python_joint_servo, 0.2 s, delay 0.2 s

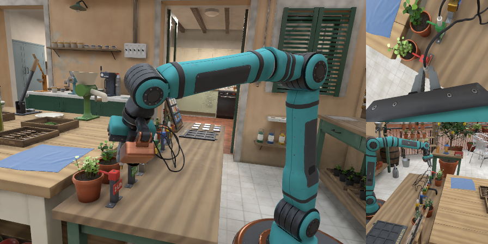R joints -26 6 95 -26 71 -81, 722 221 156, 31 -31 -90, -89 -44 -15, 12. Camera 581 793 382, -3 -98 -20, -100 2 6
arm.servo_j([-0.456, 0.111, 1.663, -0.451, 1.245, -1.422])
arm.gripper.move(0.012)

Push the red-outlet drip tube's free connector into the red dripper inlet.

arm.servo_j([-0.494, 0.143, 1.684, -0.714, 1.256, -1.476])
arm.gripper.move(0.000)
